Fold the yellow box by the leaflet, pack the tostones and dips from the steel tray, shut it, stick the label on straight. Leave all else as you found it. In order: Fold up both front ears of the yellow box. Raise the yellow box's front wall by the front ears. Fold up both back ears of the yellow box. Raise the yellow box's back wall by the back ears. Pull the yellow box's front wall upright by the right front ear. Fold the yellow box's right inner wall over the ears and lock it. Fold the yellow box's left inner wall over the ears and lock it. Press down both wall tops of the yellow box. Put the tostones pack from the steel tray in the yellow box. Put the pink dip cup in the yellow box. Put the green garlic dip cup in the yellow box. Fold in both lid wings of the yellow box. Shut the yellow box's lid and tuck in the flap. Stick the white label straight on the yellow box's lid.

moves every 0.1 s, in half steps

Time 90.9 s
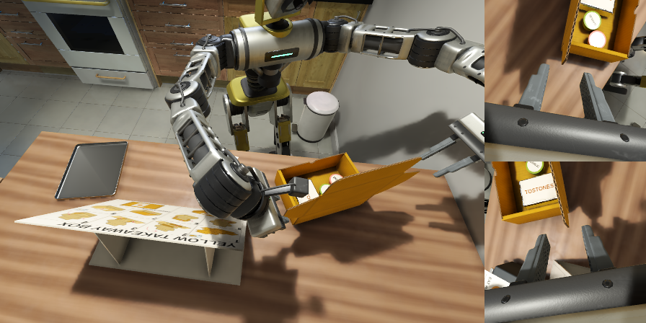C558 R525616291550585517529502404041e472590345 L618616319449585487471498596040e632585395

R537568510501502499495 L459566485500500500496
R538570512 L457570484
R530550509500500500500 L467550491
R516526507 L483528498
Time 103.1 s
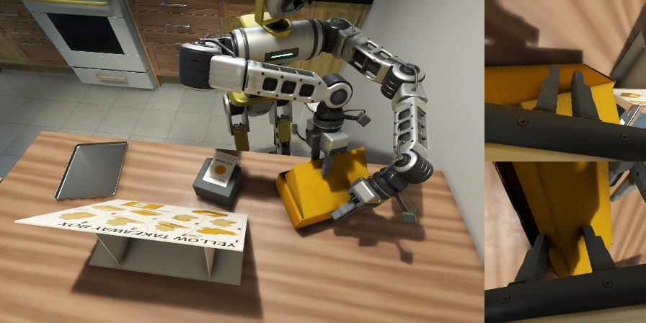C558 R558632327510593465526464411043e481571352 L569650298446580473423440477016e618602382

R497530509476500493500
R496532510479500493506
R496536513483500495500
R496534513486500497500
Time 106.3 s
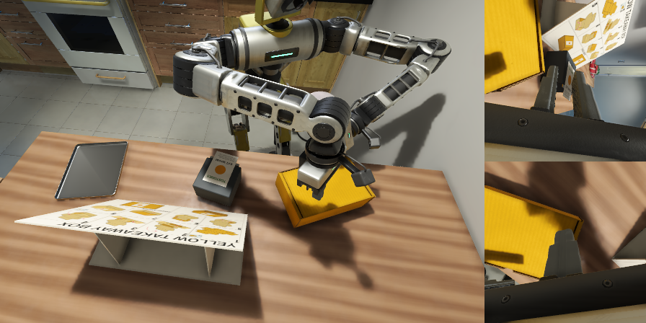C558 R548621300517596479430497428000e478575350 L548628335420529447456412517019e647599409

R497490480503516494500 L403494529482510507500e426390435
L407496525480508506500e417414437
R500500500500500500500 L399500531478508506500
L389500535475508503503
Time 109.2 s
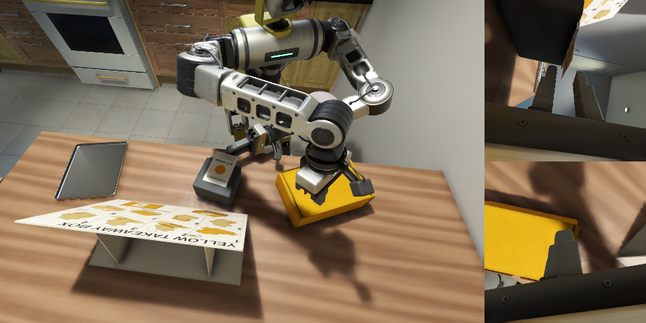C558 R548619297518596480425500434000e479575350 L492648349413500451501400500022e602612377

L494502478
hold
hold
hold
hold
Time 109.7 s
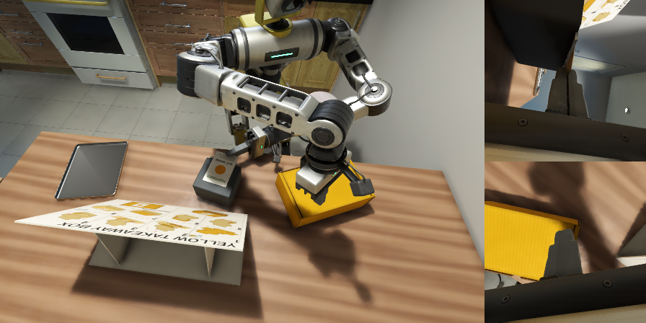C558 R548619297518596480425500434000e479575350 L491648347413500451500400500000e602613377

L502490507
L505476513e504472498
L506456520
L507444515
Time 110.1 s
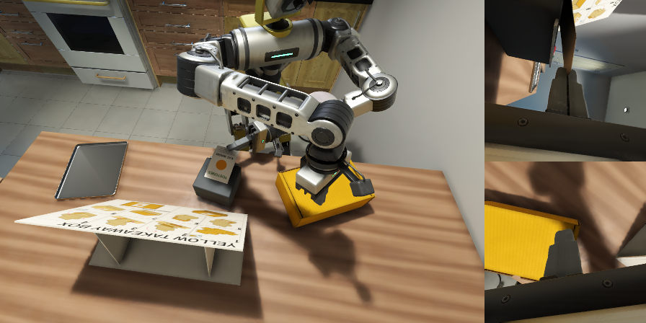C558 R548619297518596480425500434000e479575350 L492641350413500451500400500000e603608376

L513446510
L527454504500498500500e523452508
L551468493503488500500e534460513
L573482481503478500500e546474519
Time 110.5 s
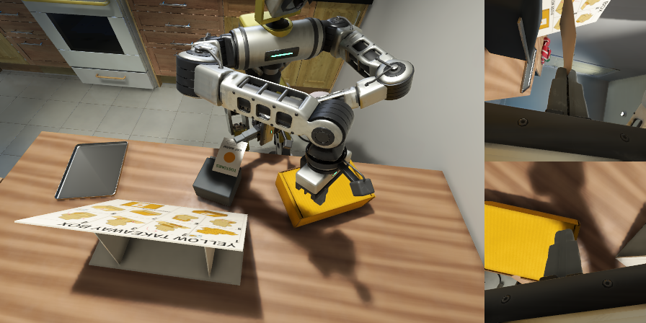C558 R548620297518596480425500434000e479574350 L500633350416501446500400499000e608598378

L589494474503472500500e553484523
L594496471503470500500e556486526
L596498470503472500500e557490530
L598500470503472500500e554490533
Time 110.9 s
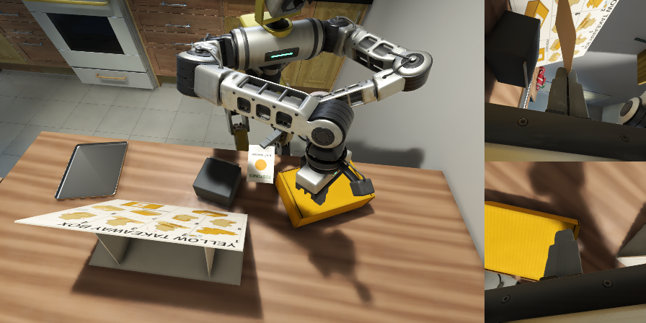C558 R548619297519596480425500434000e479575350 L521632344429502429500400497000e620595384

L598500470503472500500e555490536
L597498471503472500500e550492537
L598498472503472500500e550492540
R503504503500502500500 L598500472503472500500e545492540
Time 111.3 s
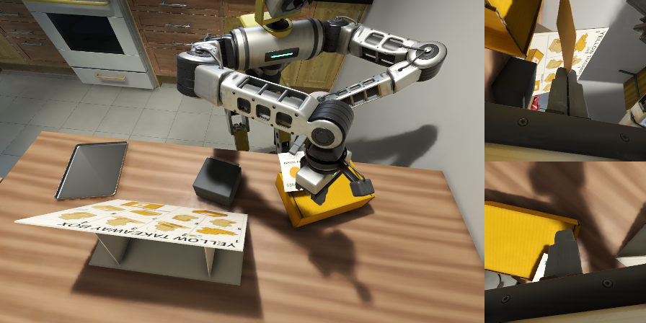C558 R548619297519596480425500434000e479575350 L542632337446504416501400495000e632593392

R520526517503516503500 L591502474503472500500e543502539
R539550532506530506500 L579508476504474501500e539522535
R550562540509536505500 L555520480511484503500e526522525
R552562541507536504500 L529534487519494507500e514510514
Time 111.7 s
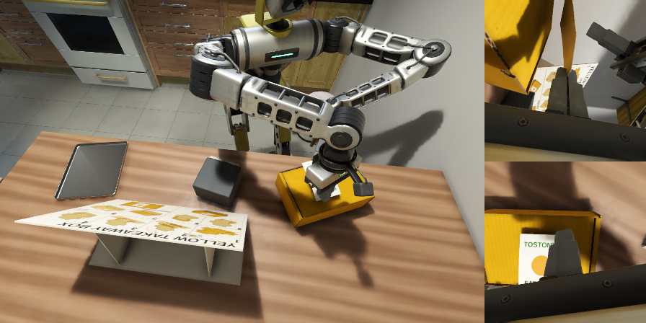C558 R557630304511598481413500451000e486576350 L557635333459509409504401489000e640595400

R550562540507536504500 L511540491521498507500e509506505
R548558537507534504500 L504542496521500507500e499506499
R530536523506522503500 L501526496513500504500e497506497
L499510499e503502500
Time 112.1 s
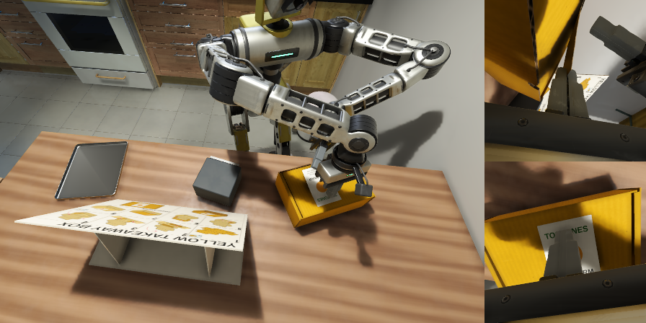C558 R565640310505599484405500469000e497580350 L558642332458518411508403477000e641597400

hold
hold
R500512500500500500500
R500522500
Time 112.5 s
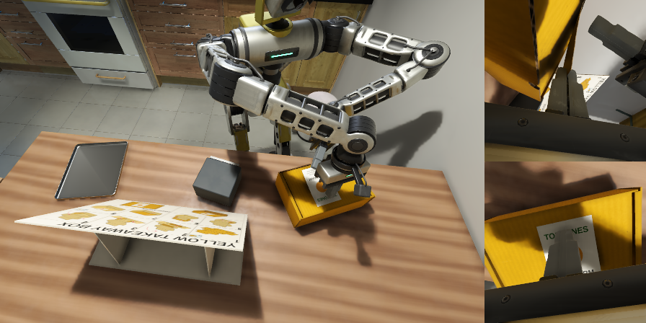C558 R564641310505599484405500469000e497580350 L558642332459518411507403477000e641597400

R500526500
R500526500
R500524500
R499518499 L499500499500500500513
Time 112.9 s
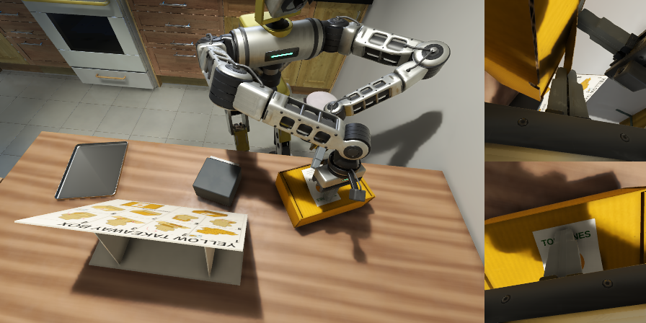C558 R564646310505599484405500469000e497582349 L557642332459518411507403477001e641597400

R500512500
hold
hold
L499500501
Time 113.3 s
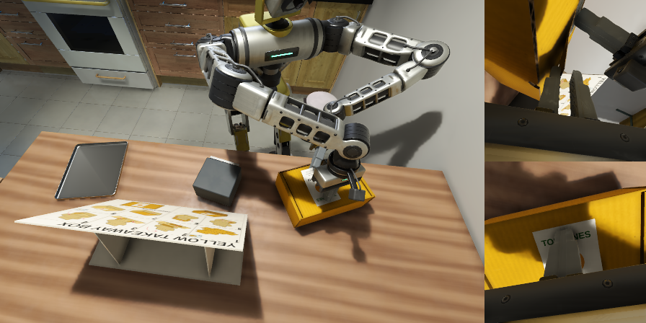C558 R564646310505598483405500470000e497582349 L557642332458518411507403477013e640597400

L495496517
L492492534
L498488537
L513484529500500500510
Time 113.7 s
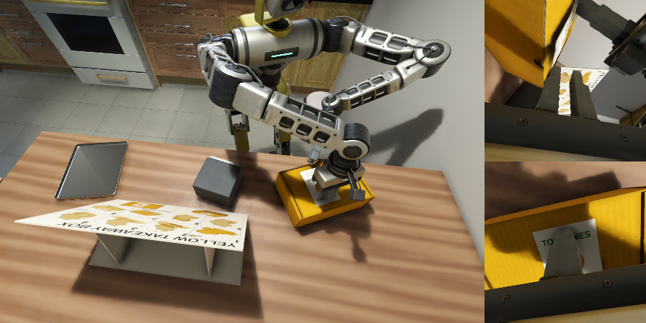C558 R564646310505598483405500470000e497582349 L557640339458518411507403477016e641597401

L550474517497500500500e547496564
R499508501 L582464507496500499509e566494602
R493494519 L598462502496500499500e564506622
R488480538 L598462502496502499519e552514628
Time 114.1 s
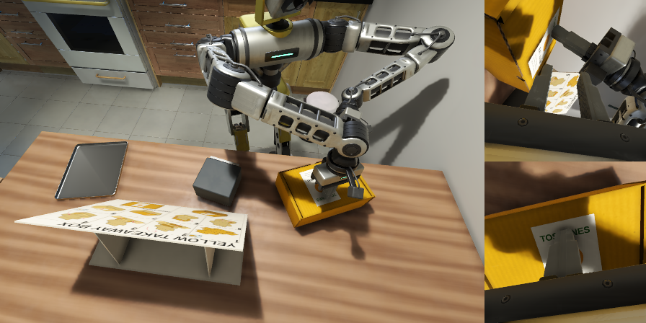C558 R563645313505599484405500469000e496582349 L574632340459516410507402480047e653596420

R485482547 L599464503494502497500
R485500544 L601468505491500497519
R489520526 L602472503491500497500
R495524511 L593476504493500499500
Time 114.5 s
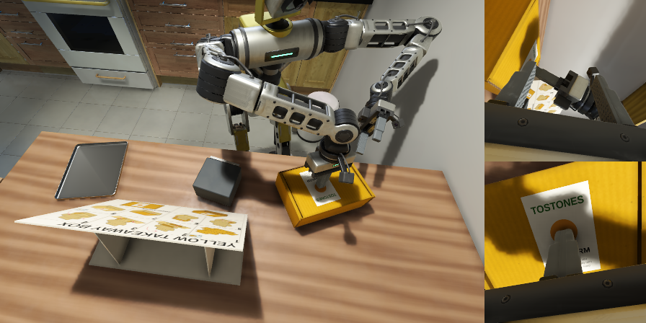C558 R561646320505598483405500470000e490578350 L595625341458511410505401485070e659601445

R495502523 L558484503496500499500
R490480540 L521496501
R484482546
R484500543
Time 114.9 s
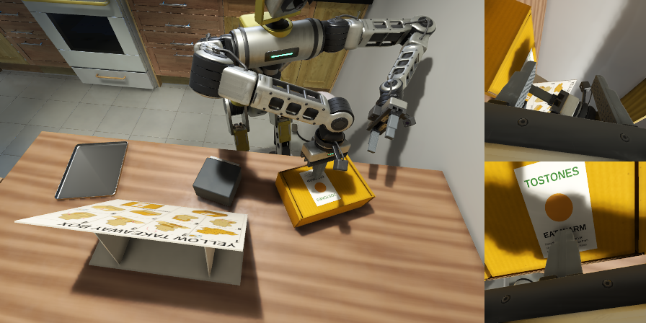C558 R558644328505598483405500469000e487575350 L600624342458511410504401486070e659603452

R492520526
R497528509e503502500
R501522501
hold
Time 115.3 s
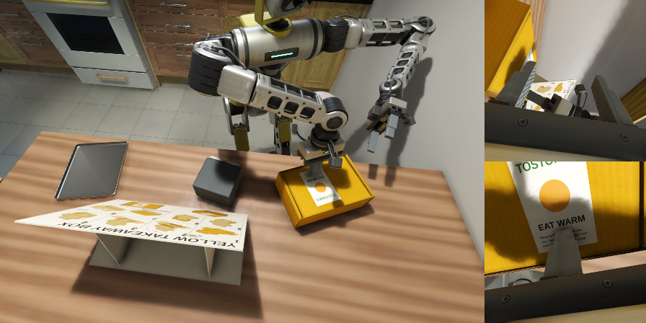C558 R558647330505598483405500470000e486574351 L600624342458510410504401487070e659603452

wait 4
L501502499
hold
hold
hold
R499476499 L501500499
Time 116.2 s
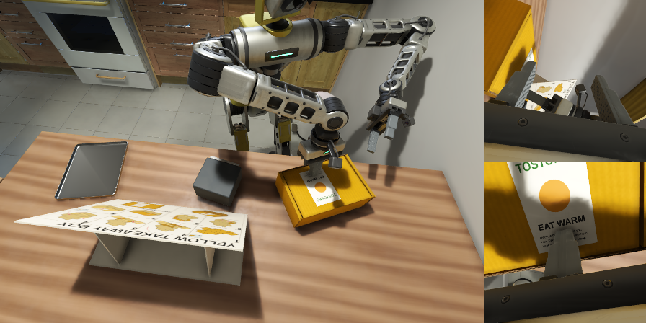C558 R558646331505598483405500469000e486574351 L600624342458511410504401487070e659603452

R494440497499500499524
R486422489486500495500
R476432485474500492540
R470440479469500489523
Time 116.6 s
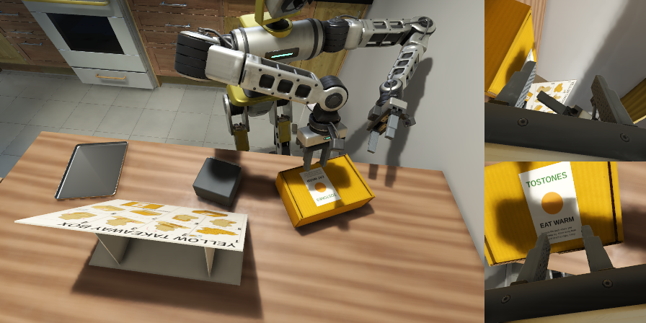C558 R554632328509595471405500469047e480567354 L600624341458510410504401487070e659603452

R467442480469500489530
R467442480467500491500
R468446481470500491500
R481466488481500493500
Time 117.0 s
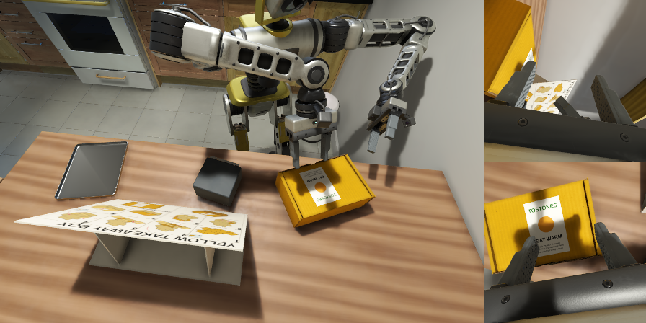C558 R547620324516585451405500469070e469560359 L600624341458510410504401487070e659603452

hold
hold
R500502500
hold
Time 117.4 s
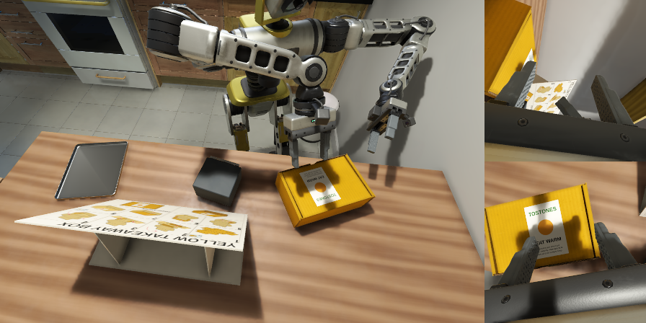C558 R547619324516585450405500469070e468560360 L600624341458511410504401486070e659603452

hold
hold
hold
hold
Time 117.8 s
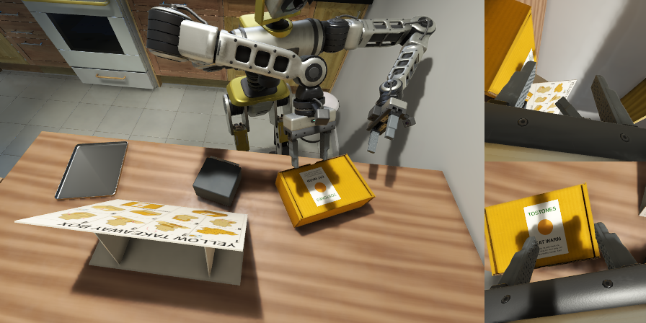C558 R547619324516585450405500469070e468560360 L600624341458511410504401487070e659603452

hold
hold
hold
hold
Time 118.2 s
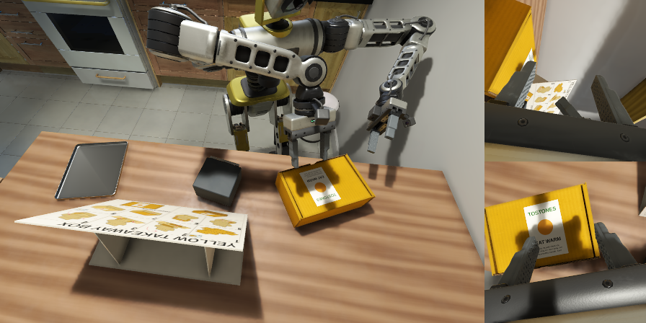C558 R547620324516585450405500469070e468560360 L600624341458511410504401487070e659603452

done
